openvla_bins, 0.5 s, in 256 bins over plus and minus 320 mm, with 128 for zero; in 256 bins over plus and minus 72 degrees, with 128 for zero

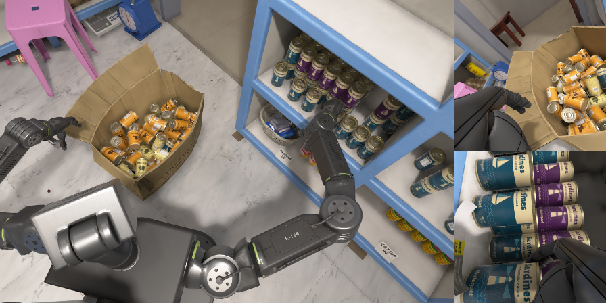R 394 -134 996, 66 17 73, 7 -98 16, 49, tips 11 8 105, 20 68 105, 5 71 105, -8 34 54, -18 33 48. L -563 -55 995, -7 45 89, -22 86 -46, 81, tips 13 11 103, 20 -89 104, 5 -89 105, -8 -33 56, -18 -32 51. Base. Camera 1364, 7 -45 -89

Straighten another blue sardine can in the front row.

124 126 128 128 128 128 106 128 129 128 128 127 127 128 127 128 128 128 127 128 128 127 128 128 128 128 128 128 255 128 128 128 128 128 128 128 128 128 128 128 128 128 128 128 128 128 128
